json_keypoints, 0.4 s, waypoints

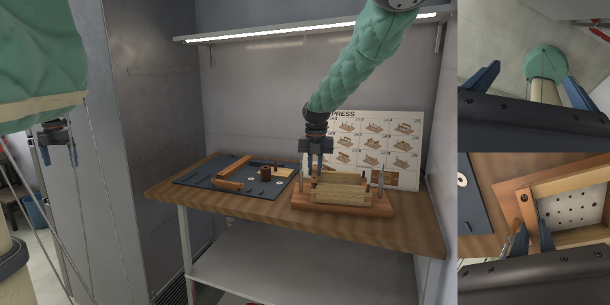R 552 -652 903, 0 0 -100, -4 -100 0, 17. L 366 228 965, 0 0 -100, 0 -100 0, 110. Base. Camera -425 -631 1265, 92 27 -28, 26 -96 -5
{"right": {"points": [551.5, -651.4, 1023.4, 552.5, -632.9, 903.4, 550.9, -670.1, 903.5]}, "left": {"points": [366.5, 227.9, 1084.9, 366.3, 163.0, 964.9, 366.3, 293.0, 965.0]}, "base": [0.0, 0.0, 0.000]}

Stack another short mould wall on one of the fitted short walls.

{"right": {"points": [545.2, -650.6, 1018.7, 551.7, -639.6, 898.9, 551.0, -659.9, 898.7]}, "left": {"points": [366.0, 228.1, 1085.1, 365.8, 163.1, 965.1, 365.8, 293.1, 965.1]}}
